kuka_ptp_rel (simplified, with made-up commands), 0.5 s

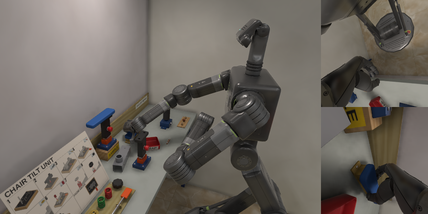R joints 66 1 -107 36 30 -74 55, 616 -200 820, -9 -70 -71, 99 -13 0, 48, tips 16 13 124, 23 76 125, 6 76 125, -10 40 60, -21 40 54. L joints 47 22 -92 134 35 -90 -57, 224 1 889, 69 -4 -73, 67 41 61, 10, tips 15 -34 124, 24 -59 125, 6 -60 126, -10 -40 66, -21 -39 60. Torso joints 373. Base. Camera 179 989 1604, 19 -88 -43, -97 -22 3

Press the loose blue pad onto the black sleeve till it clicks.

R: PTP_REL {A1 6.96, A2 11.77, A3 -4.02, A4 28.05, A5 -0.54, A6 -7.02, A7 4.43}
R: GRIP(33.3)
R: SET_ring({ring_x 0.1, ring_y 0.9, ring_z -1.2})
R: SET_little({little_x -0.5, little_y 1.4, little_z -2.1})
L: PTP_REL {A1 0.00, A2 -0.06, A3 -0.02, A4 0.09, A5 -0.05, A6 -0.13, A7 0.09}
L: GRIP(10.9)
